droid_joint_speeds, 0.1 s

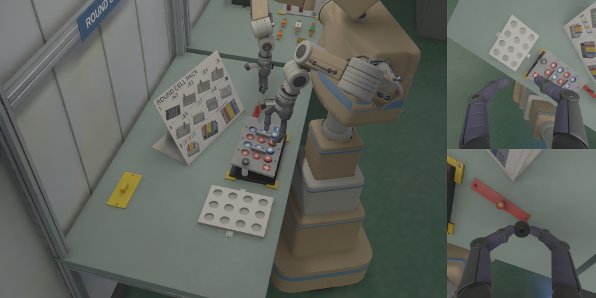R joints 93 42 -121 131 -66 -17 -97, 260 -279 99, 0 0 -100, 2 -100 0, 22, tips 0 -19 145, 0 20 146. L joints 139 38 -118 129 -69 18 -80, 361 259 334, 24 0 -97, 22 -97 6, 43, tips 0 30 146, 0 -30 146. Torso joints 598. Base. Camera 685 1331 1369, -11 -70 -71, -99 15 0

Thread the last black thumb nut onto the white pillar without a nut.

[-0.08, -0.70, 0.23, -0.18, -0.15, 0.15, -0.69, 0.94, 0.000, 0.000, 0.000, 0.000, 0.000, 0.000, -0.03, 0.00, -0.01, 0.02, 0.01, -0.04, 0.01, 0.66, 0.000, 0.000, 0.000, 0.000, 0.000, 0.000, 0.012, 0.000, 0.000, 0.00]
